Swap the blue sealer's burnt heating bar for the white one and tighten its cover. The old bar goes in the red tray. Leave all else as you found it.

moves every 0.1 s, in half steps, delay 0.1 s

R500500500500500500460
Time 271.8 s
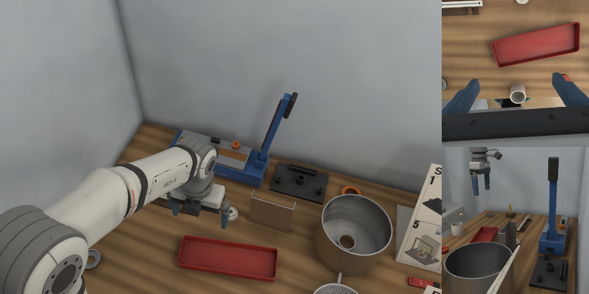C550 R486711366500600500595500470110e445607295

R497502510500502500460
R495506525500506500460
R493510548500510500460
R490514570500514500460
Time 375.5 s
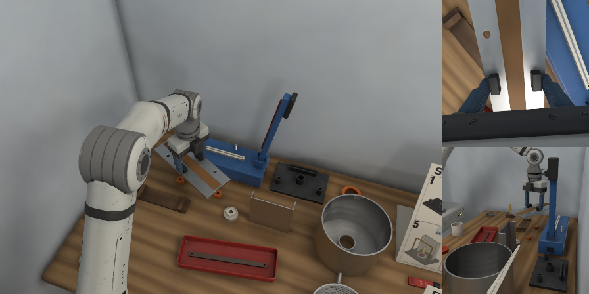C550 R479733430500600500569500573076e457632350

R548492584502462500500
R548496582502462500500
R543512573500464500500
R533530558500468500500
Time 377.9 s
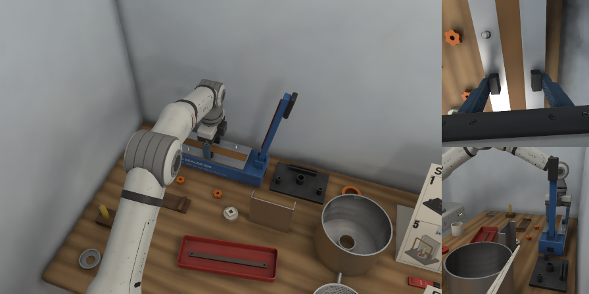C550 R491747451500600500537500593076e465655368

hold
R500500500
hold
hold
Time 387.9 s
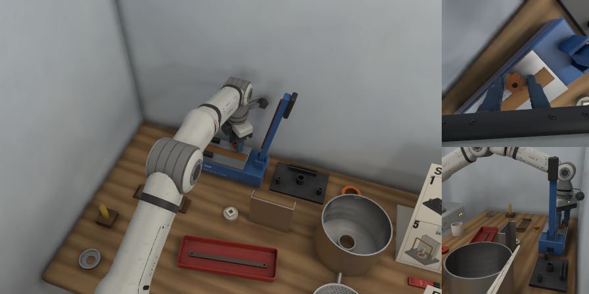C550 R510746452501600501564500423035e475662369

R500500500500396500500
R500500500500396500500
R500500498500398500500
R500498498500398500500
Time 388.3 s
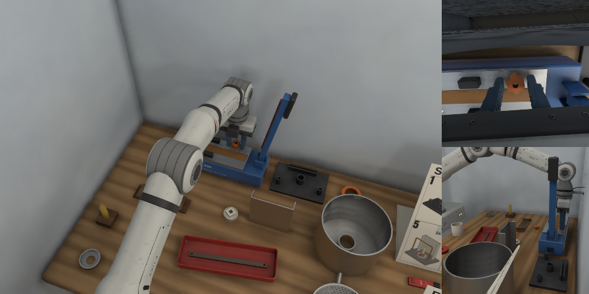C550 R510747452500600501599500486035e475662369

R500498500500398500500
R500500500500400500500
R500500500500416498500
R500498500500434498500
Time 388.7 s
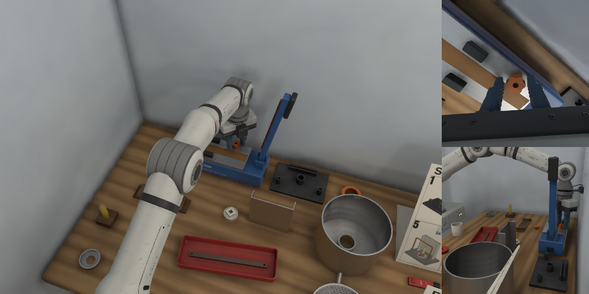C550 R510747452500600501584500555035e475662369

R500498500500462500500
hold
hold
R500500500500500500465
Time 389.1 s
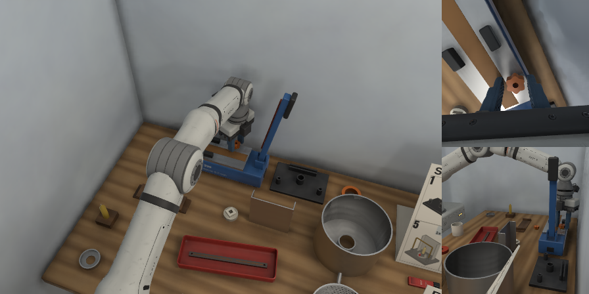C550 R510746452500600501569500573035e475662369

hold
hold
hold
hold
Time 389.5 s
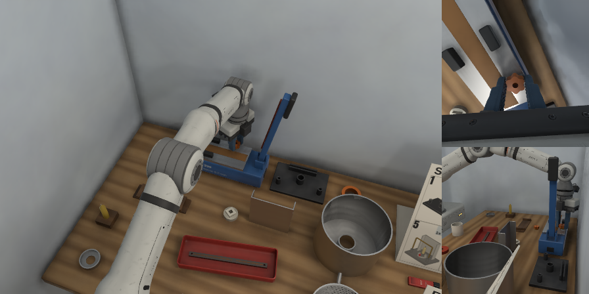C550 R510746452500600501569500573027e475663369

hold
R500500498500542500500
R500500498500582500500
R500500498500602500500
R500500498500602500500
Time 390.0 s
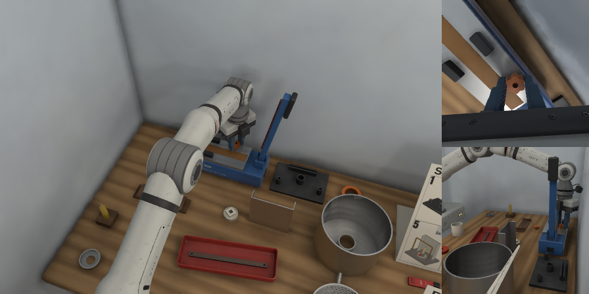C550 R510746452500600501590500543027e475662369

R500500500500602500500
R500500500500602500500
R500500500500604500500
R500500500500604500500
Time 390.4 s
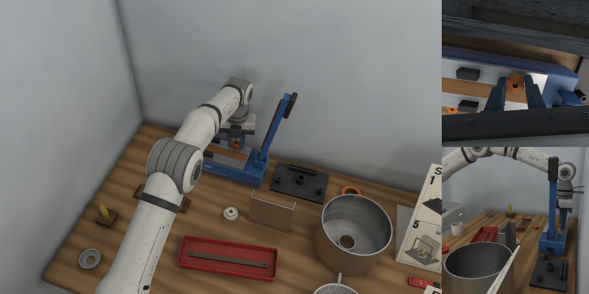C550 R510746452500600501596500471027e475662369

R500500500500602500500
R500500498500602500500
R500500498500602500500
R500500498500602500500
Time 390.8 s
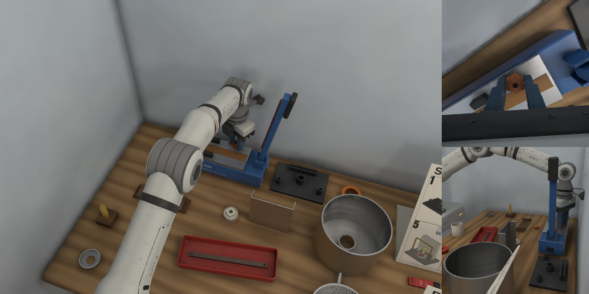C550 R510746452500600501551500414027e475662369

R500500498500602500500
R500500498500604500500
R500500498500604500500
R500500498500600500500
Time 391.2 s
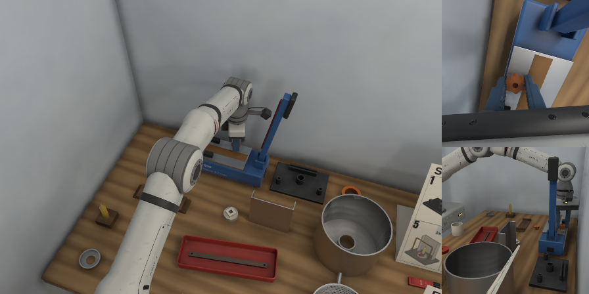C550 R510747452500600500479501402027e475662369

R500500498500584500500
R500500498500566500510
R500500498500538500508
hold
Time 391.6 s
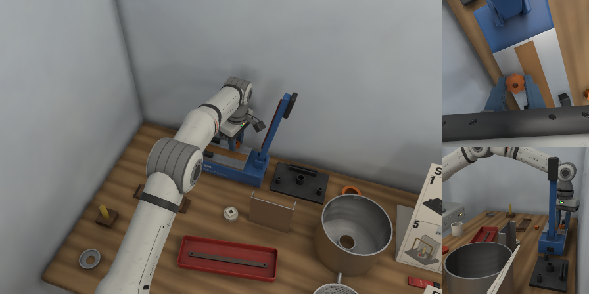C550 R510747452500600500431501428027e475663369

hold
R500498500500492500500
R500498500500458500500
R500498500500422500500
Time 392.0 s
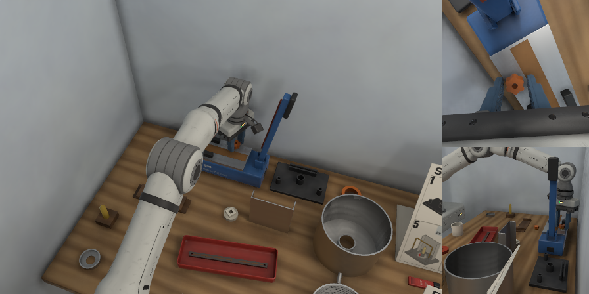C550 R510746452500600500433500426035e475662369

R500500500500402500500
R500500500500398500500
R500500498500398500500
R500498498500398500500
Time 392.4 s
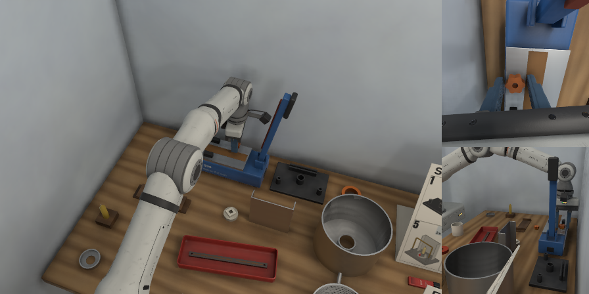C550 R510747452501600500495500400035e475662369

R500498500500398500500
R500500500500398500500
R500500500500398500500
R500500500500396500500
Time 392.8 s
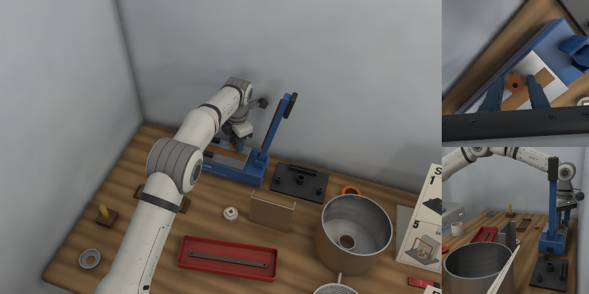C550 R510747452500600501564500423035e475662369

R500498500500396500500
R500500498500398500500
R500500498500398500500
R500500500500398500500
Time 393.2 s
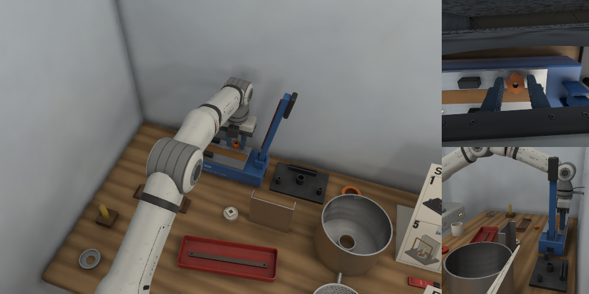C550 R510747452500600501599500486035e475662369

R500500500500398500500
R500498500500400498500
R500498500500414498500
R500498500500434500500
